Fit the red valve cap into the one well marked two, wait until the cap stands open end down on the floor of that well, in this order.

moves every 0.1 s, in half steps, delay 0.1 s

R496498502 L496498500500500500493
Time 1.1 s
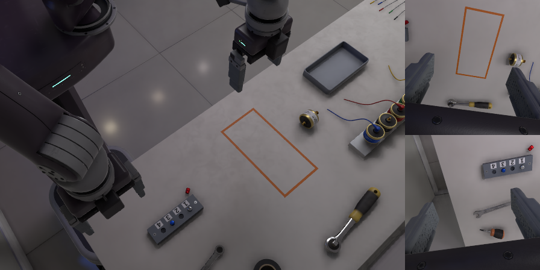C561 R458648296500600500578500563094e409543315 L522638362499600501578500563094e475532379

R492498497 L489510494500506500500
R488498492 L477528482499514498487
R481498486 L465546469497522499500
R472500479 L457560460497528499488
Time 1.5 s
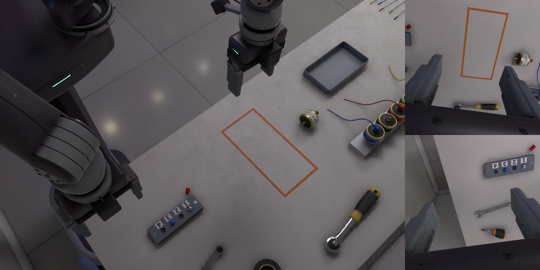C561 R456648295500600500578500563094e409543314 L519642359500600500582500557075e476533377

R468500477 L451570456497532499500
R468498477 L448572455497534499488
R470498480 L448572455496534500500
R478498485 L449570457495534498488
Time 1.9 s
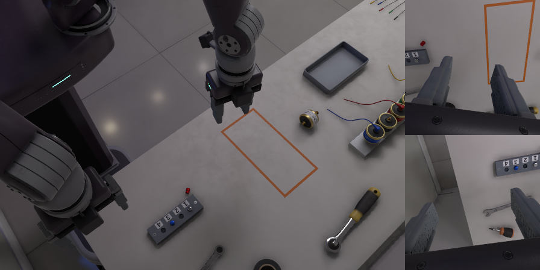C561 R450648289500600500578500563094e405542312 L509658349500600499594501535051e479539369

R486498493 L449570457495534498500
L451570456496532500489
L452572455496532500500
L451574456495534498500
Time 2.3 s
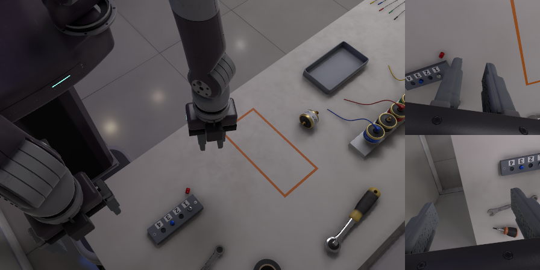C561 R448648288500600500578500563094e404541311 L499674340499600496599501511028e481549358

L455576461495534498500
L462578466496534500500
L471568473496528500500
R498498501 L479552481497522499500
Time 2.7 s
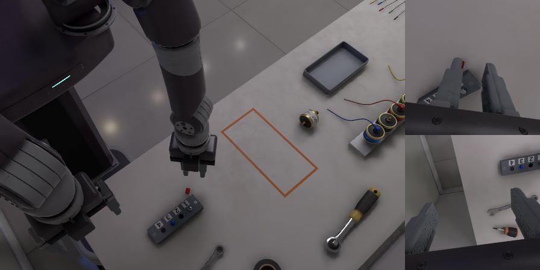C561 R448648288500600500578500563094e404541311 L490692332498600495599501485028e479565348

L488528488497514499500
L495510493
hold
hold
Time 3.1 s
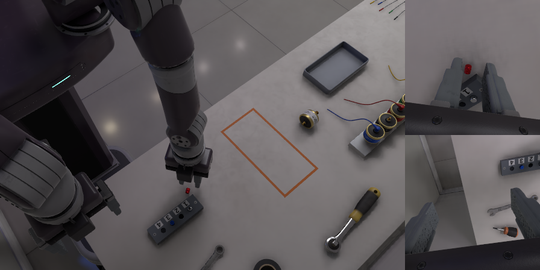C561 R448648288500600500578500563094e404541311 L488698329498600494597500477028e477573346

hold
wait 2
R496498502 L498496501
hold
hold
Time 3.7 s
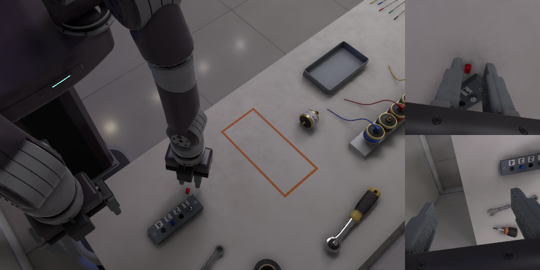C561 R448648288500600500578500563094e404541311 L488698329498600493597500477028e477573347

L496500502500500500491
L494512501500502500500
L492524501
L492528501499502498500
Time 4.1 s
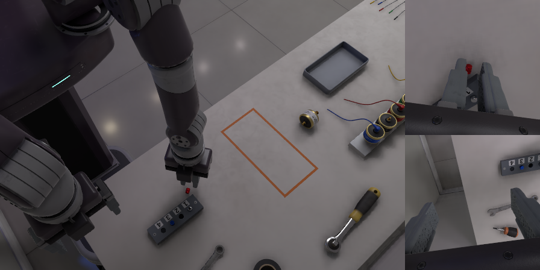C561 R447648288500600500578500563094e404541311 L487699329498600493597500476019e476574347

L494524501
L496518502
L499510503
L498504501
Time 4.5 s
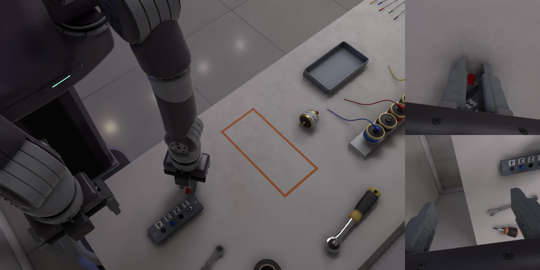C561 R448648288500600500578500563094e404541311 L486705329499600493597500475019e476580346

hold
hold
L498500501500500500495
hold
L500500500500500500496
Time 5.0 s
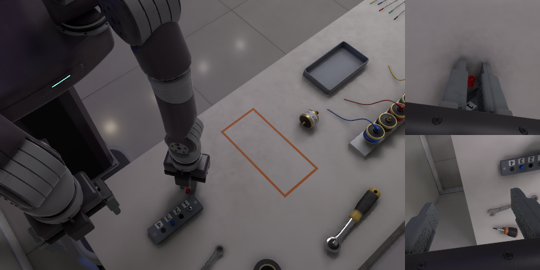C561 R447648288500600500578500563094e404541311 L486705329499600493597500476014e476580346

R498498501
L500500500500500500497
hold
hold
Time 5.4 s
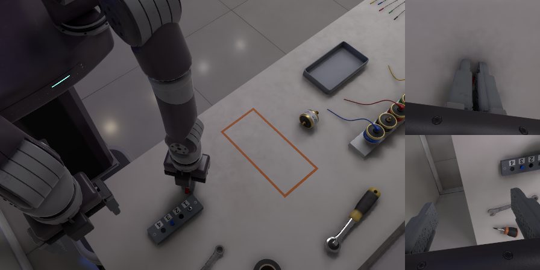C561 R447648288500600500578500563094e404541311 L486705329498600494597500476010e476580346

hold
L498492501
L498478501
L500462500499508498500
L502450499499524498500
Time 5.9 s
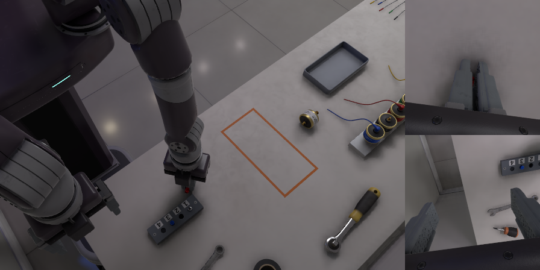C561 R448648288500600500578500563094e404541311 L486703329498600494597500476009e476578346

L502456499499544498500
L499480503500566496500
L499496503499578494500
L500500500499580494500
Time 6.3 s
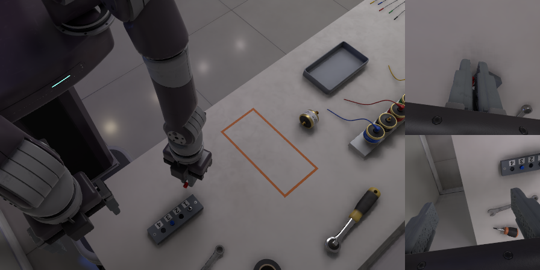C561 R447648288500600500578500563094e404541311 L487695329498600493584498445009e474571348

L498498501499580494500
L496498502499580494500
L498498501499578494500
L498498501498578494500
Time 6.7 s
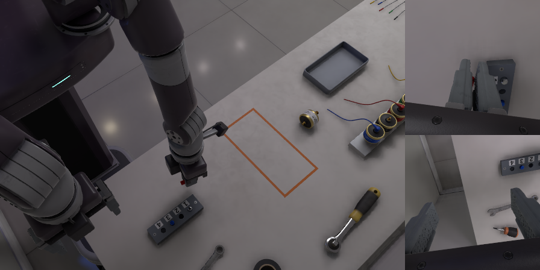C561 R447648288500600500578500563094e404541311 L487695329499600493536494407009e472572351

L498498496499568492500
L499494487499546483500
L497492477493530479500
Re500502500 L496492471485524480500e485492489
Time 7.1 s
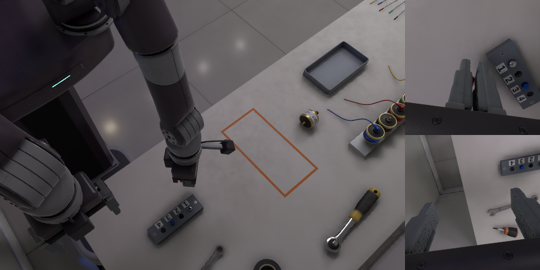C561 R448648288500600500578500563094e404541311 L487695328503600493486493401009e469573351

L495494474481522480500e488496497
L497494473481522480500e485500500
L497492473481522480500
L496494476480520478500
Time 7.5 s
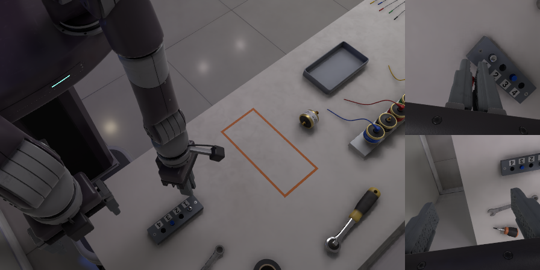C561 R447648288500600500578500563094e404541311 L487694321516596479466485407009e466572350

L496494476480520478500
L496492476480522478500
L495494478479520476500
L496496480481518476500
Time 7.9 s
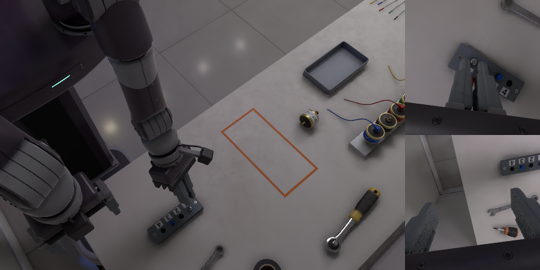C561 R447648288500600500578500563094e404541311 L486693315526588461449478417009e463574351

L494498481482516473500e493528488
L495498483483510470500e488534477
Re500500500 L496498486484504468500e479538476
Re502498499 L495498489484498468500e471544473
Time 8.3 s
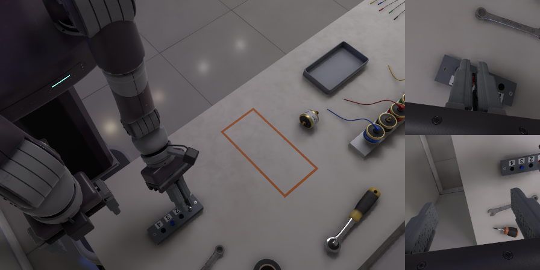C561 R447648288500600500578500563094e404541311 L486692311537576446435480427009e460580348

Re502496499 L494500492484494468500e463550470
Re502498499 L493502494485490470500e457554471
Re502498499 L495502498487488469500e454558470
L495502498486488467500
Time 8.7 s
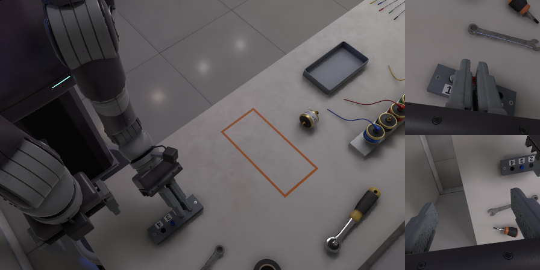C561 R447648288500600500578500563094e404541311 L485693308555558440434487426009e453590342

L493504499486488467500
L493504503488488468500
L493504503492490471500
L494502502493492479500
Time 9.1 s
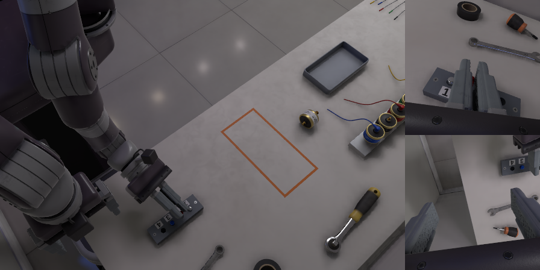C561 R447648288500600500578500563094e404541311 L484693308572536441438496422009e442604338

L497502503494494487500
hold
hold
L498498501500500500500
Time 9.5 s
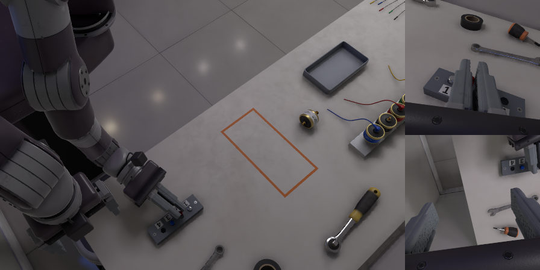C561 R447648288500600500578500563094e404541311 L484694308578526443441500419009e438611338

hold
hold
L502502499
L503508497
L502508499
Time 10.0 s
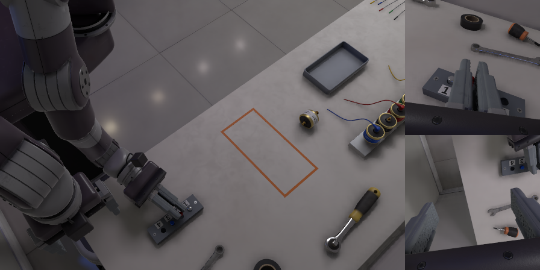C561 R447648288500600500578500563094e404541311 L484695308578526443441500419009e438611338

L501506502
hold
hold
hold
L499502503
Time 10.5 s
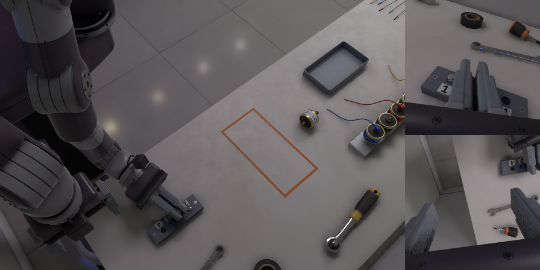C561 R447648288500600500578500563094e404541311 L484696307578526443441500419009e438613338

L499506503
L498506501
L498506501
hold
